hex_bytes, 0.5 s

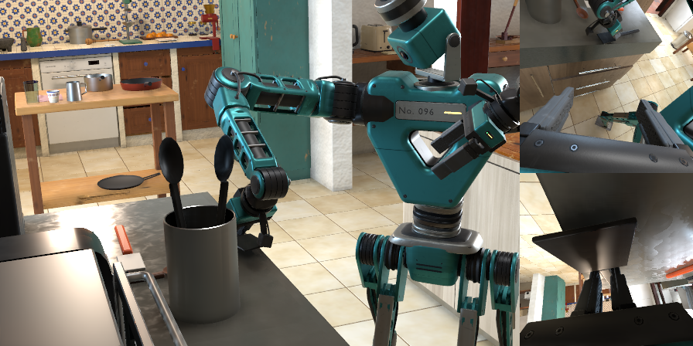R -75 548 1465, -38 69 62, -85 0 -52, 17. L 330 358 1311, -70 65 30, 20 -22 95, 94. Camera 575, -1 28 96, 100 4 0

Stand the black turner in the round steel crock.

6218D7466767A71A3FFFF800800800800800800000
